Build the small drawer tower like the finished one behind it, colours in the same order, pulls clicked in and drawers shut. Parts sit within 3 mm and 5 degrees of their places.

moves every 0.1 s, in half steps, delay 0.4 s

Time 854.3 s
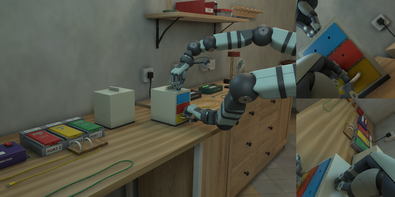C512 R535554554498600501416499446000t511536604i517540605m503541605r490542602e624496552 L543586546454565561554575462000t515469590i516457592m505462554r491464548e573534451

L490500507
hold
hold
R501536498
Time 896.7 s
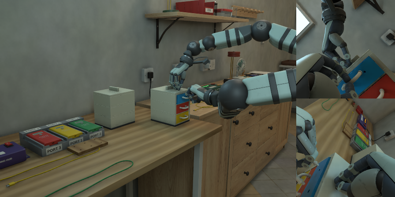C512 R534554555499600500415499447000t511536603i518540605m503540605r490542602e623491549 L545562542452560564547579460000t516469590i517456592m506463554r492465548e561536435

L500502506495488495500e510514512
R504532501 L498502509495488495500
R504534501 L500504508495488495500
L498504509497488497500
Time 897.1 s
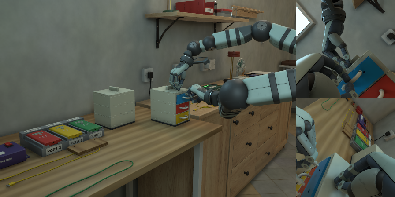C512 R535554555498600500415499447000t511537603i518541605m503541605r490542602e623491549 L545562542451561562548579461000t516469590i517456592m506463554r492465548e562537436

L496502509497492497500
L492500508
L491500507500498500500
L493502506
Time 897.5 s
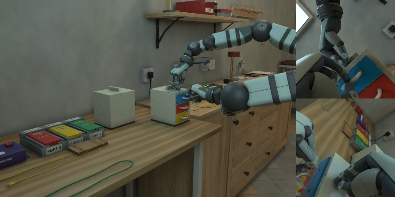C512 R535554555498600500415498447000t511537603i518541605m503541605r490542602e623491549 L545563543448564556553576462000t516469590i517456592m506463554r492465548e564539439

L491502507500500500500
L491502507
L491500507
L493500506
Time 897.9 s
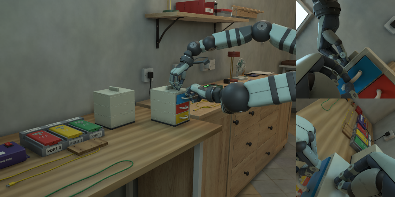C512 R535554555498600500415498447000t511537603i518541605m503541605r490542602e622491549 L544563545447566553556575464000t516469590i517456592m506463554r492465548e565539442

hold
L497502503
hold
hold
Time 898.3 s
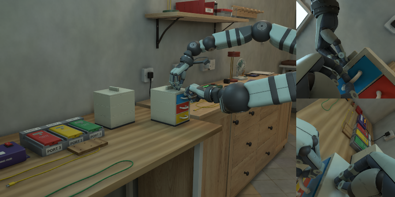C512 R535554555498600500415498447000t511537603i518541605m503541605r490542602e622491549 L543563546446565553555575464000t516469590i517456592m506463554r492465548e566540442

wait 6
Lt501494498i500505497
Lt502488494i501511493m500500501r500500501
L495500504t503482489i503516488
Lt503481488i504517486m500499499r500499499
L493502504t503480488
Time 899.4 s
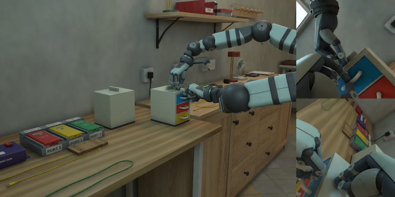C512 R534554555498600500415498447000t511537603i518541605m503541605r490542602e622491549 L542563546446565553555575464000t516470590i517456591m506463554r492465548e566540442

L491502507t503481489
L491502507r500500499
R504536499 L489500505i504516487m500500499
hold
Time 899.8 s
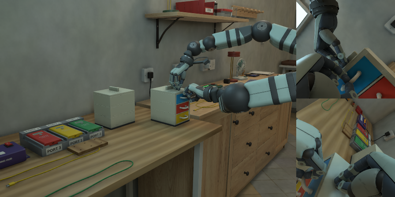C512 R534554555498600500415498447000t511537603i518541605m503541605r490542602e622491549 L542563547447565553555575463000t515469590i516457591m506462554r492464548e566540443

L490500507
hold
hold
L494502502t503485492i503512491
L498502499t501495498i501505497
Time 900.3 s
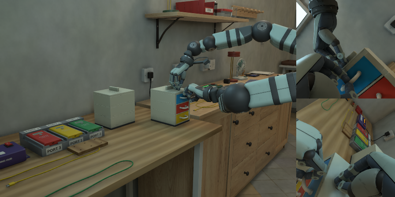C512 R534554555498600501415498447000t511537603i518540605m503541605r490542602e622491549 L542563547447566554555575463000t515469590i516457591m506462553r492464547e566540443

Lt500501500i500501500
R504534501 L498500501i500499500
R504526501 Lt500501500
R504512501 L499500498i500498500
R506492498 L506492492t500503500i499497500
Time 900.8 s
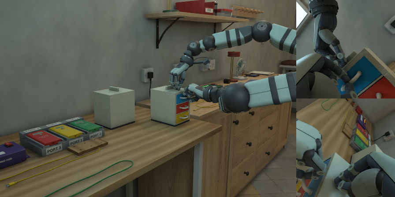C512 R534554555498600500415498447000t511537603i518540605m503541605r490542602e622491549 L542563547447565554555575464000t515470590i516457592m506462553r492464547e566540443

R510468493 L516482483t500506501i499493500m500501503r500501502
R515444487t502502499i499500500m500503500r499505501 L532470473t500506501i499492500m500501506r500502505
R522432482t502489501i500511501m500511501r499513501 L543464461t500501500i500496500m500502506r500502505
R521438480t502481501i500516501m500514500r500516500 L546458456t499502500i499496500m499500505r500501505
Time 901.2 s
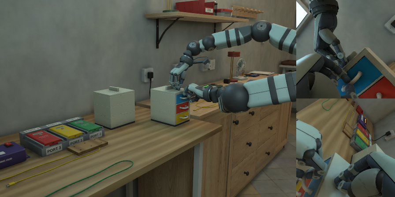C512 R534554555499600500415500447000t511537603i518541605m503541605r490542602e622491549 L542563547447566553556575464000t515472590i516456592m506462553r492464547e566540443

R516452483t501482501i501516500m500515500r501511499 L541458460t499505500i499494500m499500504r500500504
R509468489i500511499r501508499 L531464471t499509501i499491500
R507480494 L521474480t499510500i499489500m500500502
L512486490t499508500
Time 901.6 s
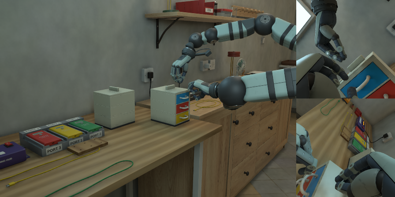C512 R537543553500600500415500447002t512533604i518547606m503548606r489551603e626484548 L548557541447566553556575464008t515476591i515448592m506464559r492466552e563535440

R503496497 Lt499504499
L503500497t500500499
hold
hold
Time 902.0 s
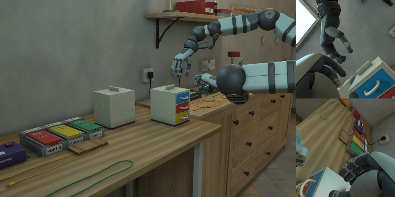C512 R539537551500600500415500447029t512518604i518560605m503560605r490561602e629479547 L554551536447566553556575464023t513486591i514438592m505464562r492466555e561526438

hold
hold
Lt501500500
hold
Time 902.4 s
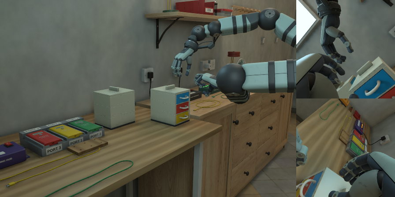C512 R539537551500600500415500447030t512518604i518561605m503560605r490561602e629478547 L554551535447566553556575464025t513487590i514435592m505464562r492466555e560526438

hold
hold
hold
hold
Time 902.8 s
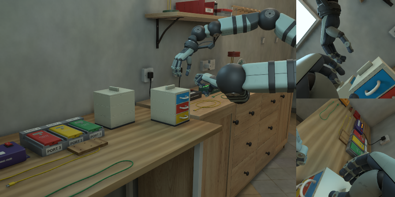C512 R539537551500600500415500447030t512518604i518561605m503560605r490561602e629478547 L554551535447566553556575464025t514487590i514435592m505464562r492466555e560526438

done
